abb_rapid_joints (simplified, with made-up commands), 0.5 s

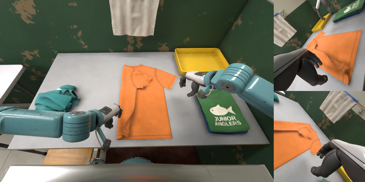R joints 34 57 -42 123 41 -65 35, 453 -231 126, 0 4 -100, 95 32 1, 41, tips 15 19 124, 21 75 125, 4 75 125. L joints 56 46 -95 139 11 -75 72, 321 98 80, 0 0 -100, -89 46 0, 37, tips 15 -21 124, 21 -73 125, 4 -73 125. Torso joints 329. Base. Head 0 56. Camera 131 0 593, 56 0 -83, 0 -100 0
T_ROB_R: MoveAbsJ [33.7,56.9,-42.0,122.5,41.4,-64.7,35.0], v10, fine, tool0;
T_ROB_R: g_MoveTo 40.7;
T_ROB_R: Set_thumb [14.8,19.4,123.9];
T_ROB_R: Set_index [21.0,74.7,125.2];
T_ROB_R: Set_middle [4.0,75.4,125.4];
T_ROB_L: MoveAbsJ [56.2,46.2,-95.0,138.5,11.4,-75.3,71.7], v10, fine, tool0;
T_ROB_L: g_MoveTo 37.1;
T_ROB_L: Set_thumb [14.9,-20.6,124.2];
T_ROB_L: Set_index [21.1,-72.5,125.3];
T_ROB_L: Set_middle [4.0,-72.9,125.1];
Set_torso [329.4];
Set_base [0.0,0.0,0.0];
Set_head [0.0,56.1];

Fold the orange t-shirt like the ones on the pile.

T_ROB_R: MoveAbsJ [36.1,52.1,-42.7,118.4,36.0,-70.2,39.3], v60, fine, tool0;
T_ROB_R: g_MoveTo 40.5;
T_ROB_R: Set_thumb [15.0,19.9,123.9];
T_ROB_R: Set_index [21.0,74.4,125.1];
T_ROB_R: Set_middle [4.0,74.6,125.3];
T_ROB_L: MoveAbsJ [52.1,48.7,-97.4,138.6,5.2,-72.6,72.2], v60, fine, tool0;
T_ROB_L: g_MoveTo 37.4;
T_ROB_L: Set_thumb [14.8,-20.4,124.7];
T_ROB_L: Set_index [21.1,-72.4,125.3];
T_ROB_L: Set_middle [3.9,-73.2,125.0];
Set_base [-0.2,0.0,0.0];
